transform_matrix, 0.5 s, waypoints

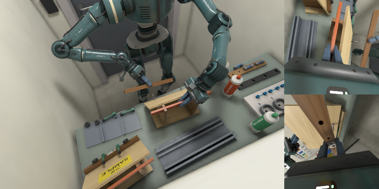R 364 -163 115, 70 43 -56, -54 -19 -82, 25. L 578 -84 194, -4 -58 -81, -100 6 1, 9. Base. Camera 839 -321 842, -51 12 -86, 38 92 -10
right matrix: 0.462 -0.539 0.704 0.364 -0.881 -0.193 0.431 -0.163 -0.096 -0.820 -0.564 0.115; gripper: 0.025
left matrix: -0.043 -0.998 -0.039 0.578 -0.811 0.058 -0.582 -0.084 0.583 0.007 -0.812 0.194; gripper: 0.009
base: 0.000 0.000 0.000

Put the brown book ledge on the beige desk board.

right matrix: 0.398 -0.571 0.718 0.381 -0.862 0.036 0.506 -0.077 -0.315 -0.820 -0.478 0.092; gripper: 0.000
left matrix: -0.042 -0.998 -0.039 0.579 -0.811 0.057 -0.582 -0.084 0.583 0.007 -0.812 0.193; gripper: 0.000
